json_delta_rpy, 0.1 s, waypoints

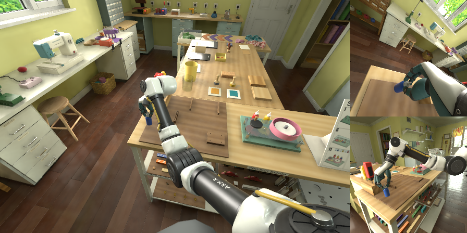R 642 -125 106, 0 0 -100, 83 56 0, 10, tips 15 35 124, 24 61 125, 6 59 125, -10 42 56, -22 41 51. Base. Head -23 42. Camera 76 -26 617, 67 -29 -68, -39 -92 1

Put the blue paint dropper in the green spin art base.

{"arm": {"position": {"x": 0.4, "y": -4.3, "z": -0.8}, "rotation": {"roll": 0.3, "pitch": 0.0, "yaw": 0.0}, "grip": 0.00, "thumb": {"thumb_x": 1.7, "thumb_y": 11.8, "thumb_z": -3.7}, "index": {"index_x": -1.9, "index_y": -7.0, "index_z": -1.9}, "middle": {"middle_x": -0.3, "middle_y": -4.8, "middle_z": -2.2}, "ring": {"ring_x": -0.4, "ring_y": 0.3, "ring_z": -0.4}, "little": {"little_x": 0.6, "little_y": -0.8, "little_z": 0.9}}, "base": {"forward": 4.3, "left": -25.2, "turn_left": 0.0}, "head": {"pan": 0.2, "tilt": -0.2}}
